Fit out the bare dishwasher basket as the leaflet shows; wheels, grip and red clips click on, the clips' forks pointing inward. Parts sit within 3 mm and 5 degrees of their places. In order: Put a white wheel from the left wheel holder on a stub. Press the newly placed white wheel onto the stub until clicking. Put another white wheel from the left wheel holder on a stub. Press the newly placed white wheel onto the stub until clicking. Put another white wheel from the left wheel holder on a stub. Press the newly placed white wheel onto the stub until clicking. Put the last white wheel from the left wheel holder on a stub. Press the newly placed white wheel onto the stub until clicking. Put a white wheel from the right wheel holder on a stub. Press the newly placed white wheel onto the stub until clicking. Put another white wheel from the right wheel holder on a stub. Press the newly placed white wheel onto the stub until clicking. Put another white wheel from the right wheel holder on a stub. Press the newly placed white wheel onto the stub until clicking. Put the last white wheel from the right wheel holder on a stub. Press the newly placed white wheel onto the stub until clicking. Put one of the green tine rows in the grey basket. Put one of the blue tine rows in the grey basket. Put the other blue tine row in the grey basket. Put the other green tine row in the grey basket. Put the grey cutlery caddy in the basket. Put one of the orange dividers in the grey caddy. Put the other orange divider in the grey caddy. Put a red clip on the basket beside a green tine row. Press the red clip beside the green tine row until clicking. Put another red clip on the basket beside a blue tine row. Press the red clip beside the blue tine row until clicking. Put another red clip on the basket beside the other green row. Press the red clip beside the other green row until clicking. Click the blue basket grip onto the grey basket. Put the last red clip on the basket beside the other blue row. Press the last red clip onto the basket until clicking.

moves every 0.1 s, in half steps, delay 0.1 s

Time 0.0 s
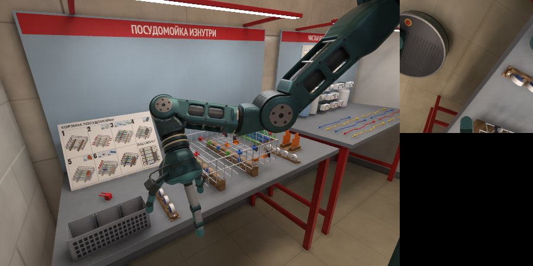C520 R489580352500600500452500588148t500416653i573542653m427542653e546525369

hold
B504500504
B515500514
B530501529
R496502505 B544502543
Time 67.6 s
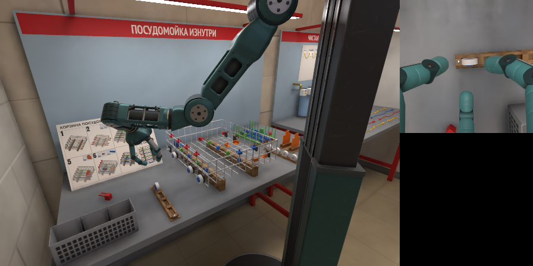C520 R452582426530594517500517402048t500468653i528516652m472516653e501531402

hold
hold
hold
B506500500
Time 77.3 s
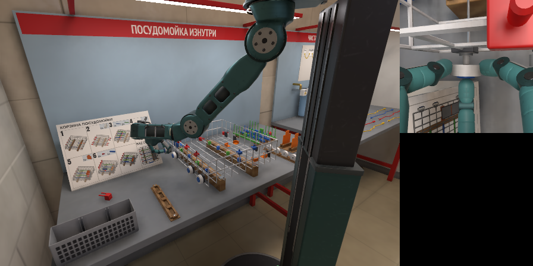C520 R452603488527586543499545411023t500474652i522512652m493504646e497548424

R496502497
R496502497
hold
hold
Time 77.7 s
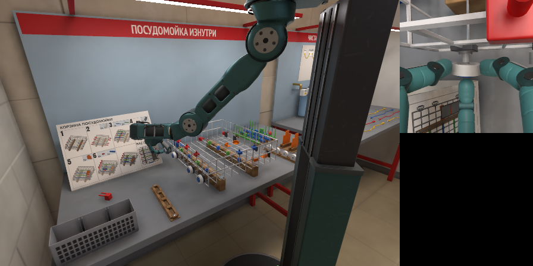C520 R452603487528586543499545411023t500474652i522512652m493504646e496547424

hold
hold
R502496500493492505500
R506494499487484510500
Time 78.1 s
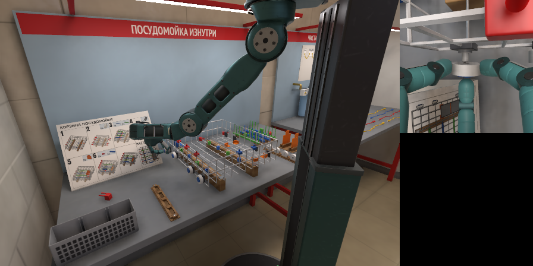C520 R451603487526587542500543410023t500474652i522512652m493504646e497548424

R508494501491488509500
R508496503497496504500
R505500505
R504502503
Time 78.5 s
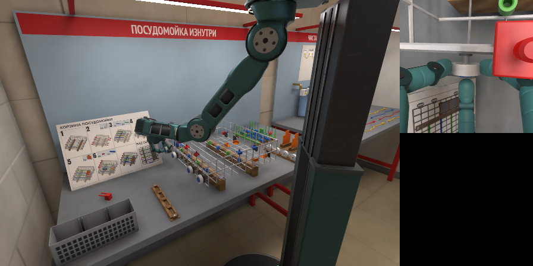C520 R453602487520590539503539408023t500474652i522512652m493504646e503552424

R504502503
R506500503502500498500
R504502501505502491500
R502504502508504485500
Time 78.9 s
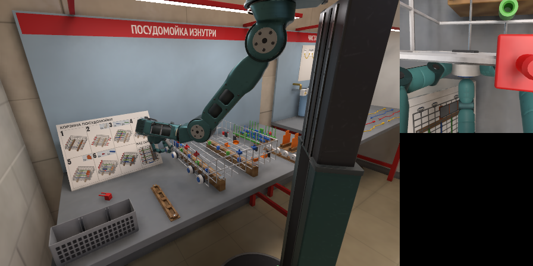C520 R454602488522589541504541409023t500473652i522512652m493504646e502552424

R498502500507504489500
R498502500503502496500
R500500500
hold
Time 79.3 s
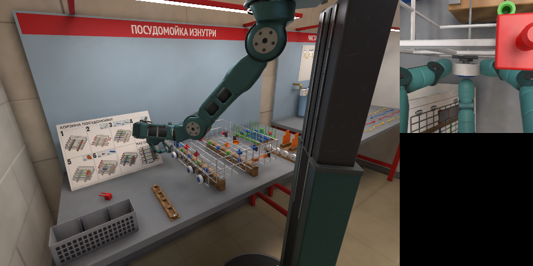C520 R454603488528586543505544410023t500473652i522512652m493504646e499550424

R502502500500500498500i485490493
R500504502507504489500
R500506502512506480500i486491493m499501500
R502504502512506480500t500506498i493495497m499500500
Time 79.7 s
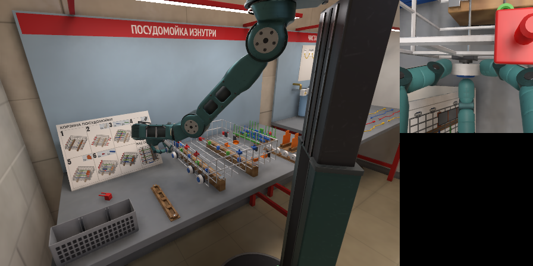C520 R454603488535582546506547412023t500474652i522513652m493504646e494545425

R504502503506504487500t500499500i499500500
Ri501500500
Rt500498500i501501500m499501500
R498500498t500498500i502501500m498501501
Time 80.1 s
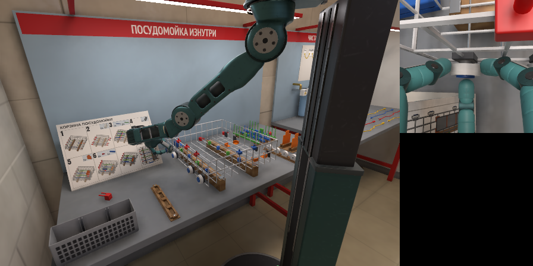C520 R454603489540578548507549413026t500471653i523513653m492504646e490541425

R485500492t500497500i502501500m497502501
R480498488t500495500i504502500m488507504
R485498490t500497500m485508505
R493498493t500500499i502501500m486508505e476472503
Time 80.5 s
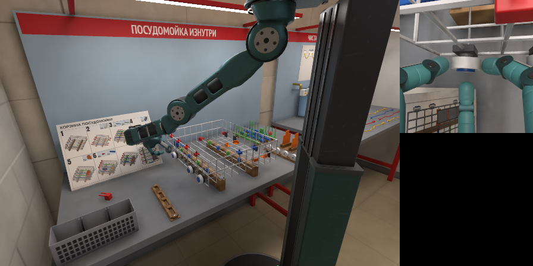C520 R452603487540578548507549413039t500467653i526515653m483510649e485535426

Rt500502500m491505503
Rm495503501
R500500500500500500500m497502501
Rt500504500i496497500m503498501
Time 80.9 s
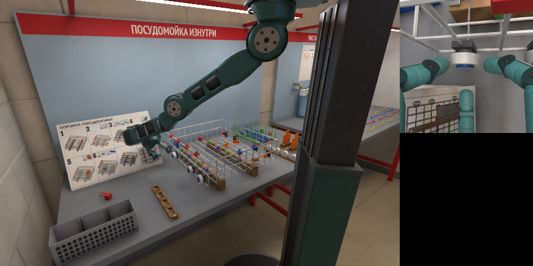C520 R451603487540578548507549413045t500469653i527516653m474515652e483532426

Rt500505500
Rt500505500i496497500
Rt500505500i495497500m505497500
Rt500501500m505497500
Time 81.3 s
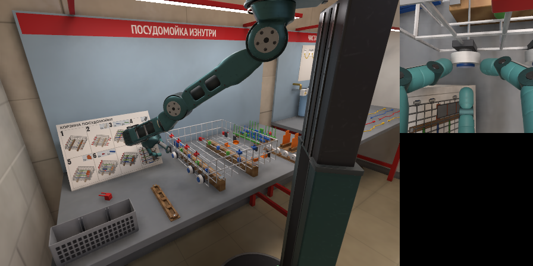C520 R451603486540578548507549413035t500474653i522513653m478513653e483532426

Ri495497500m505497500
Ri495497500m506497500
Ri495497500m506497500
Ri497498499m506497499
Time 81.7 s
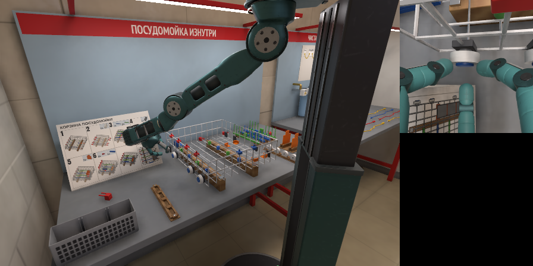C520 R451603486540578548507549413028t500473653i519511653m485509653e483532426

Ri499499499m506497499
Rm505497500
Rm505497500
Rm505497500
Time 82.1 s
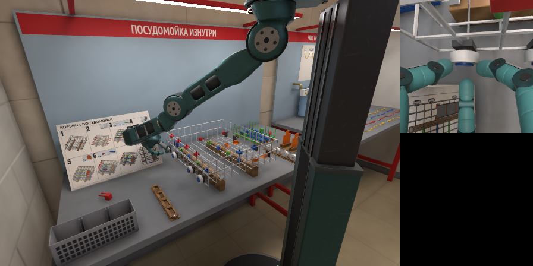C520 R451603486540578548507549413023t500473653i519511653m491505653e483532426

Rm505497500
Rt500504499i495497498m503498498
Rt500508497i490494495m507496494
Rt500512495i485491492m511494491
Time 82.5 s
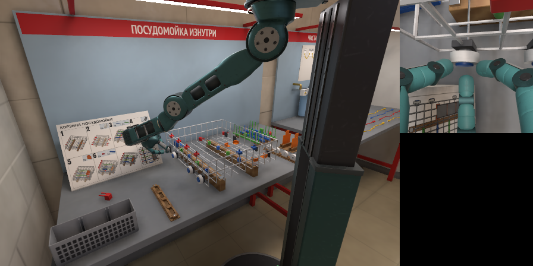C520 R451603486540578548507549413017t500476652i519511653m496502651e483532426

hold
R502502504i485491492e508512499
R509504509m502499499
R518504516
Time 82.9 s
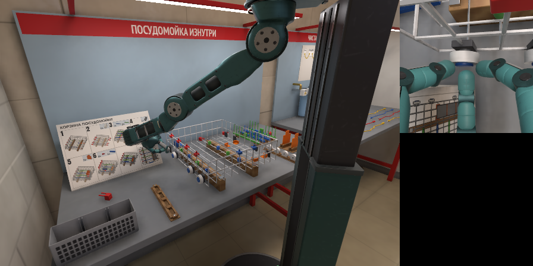C520 R451603486540578548507549413018t500476652i519511653m505497644e485534426

R529504522
R540504527
R546504532
R549504536
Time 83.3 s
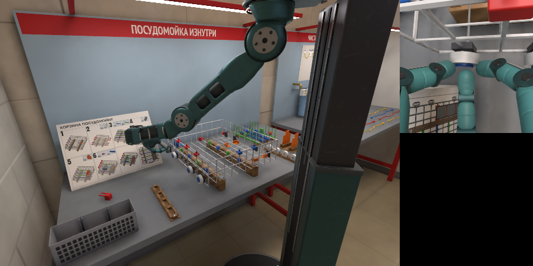C520 R452603487538579548508549413018t500477651i519511652m505497644e492543424

R549504534501504496500
R540506527
R522508515
R507508505
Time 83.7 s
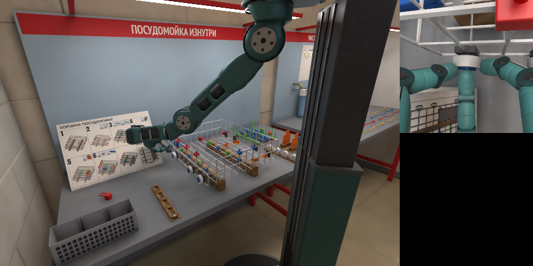C520 R452602488539578549508550414018t500480650i522513653m505497644e490542425

R496504497t500505499i482489492m498501501
R491498493t500503500i487492495m491505504
R489494491t500501501i494497498m481511507
R489494493t500500502i498499500m479512507
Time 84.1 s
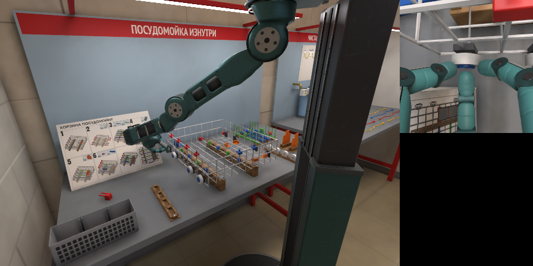C520 R452602487541578548507549413016t500478651i520512653m497501648e483532426

R491494495i498499499e503500496
R496498497500498500500i498499499e505510495
hold
R500500500
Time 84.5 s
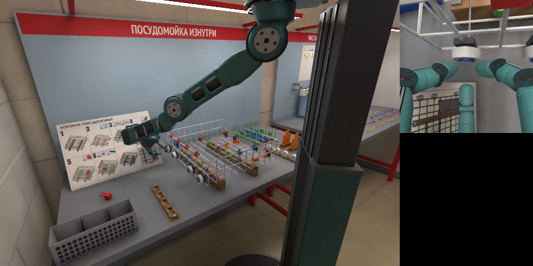C520 R450601486540578548507550413026t500479653i518511652m482510652e483533425

R502500502
hold
R502500502500502500500
hold
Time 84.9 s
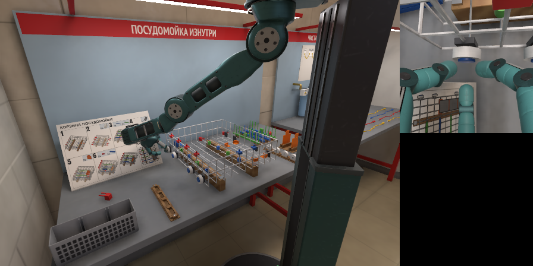C520 R450601486540578548507549413026t500479653i518511652m482510653e483533425

hold
hold
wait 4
R498482502t500495500i505503501m495503500
R498464502498500500500t500489500i509505501m490506500
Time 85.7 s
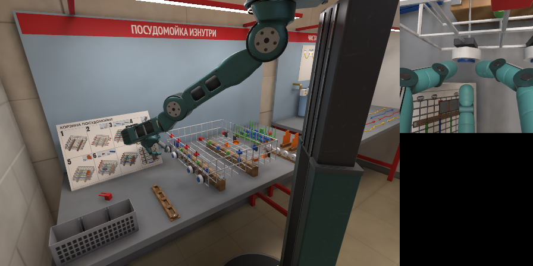C520 R450601486540578548507549413026t500479653i518511652m482511653e484534425

R498448502494502503500m491505500
R493420509484508504500
R492398517477512507500
R510392529471514510500
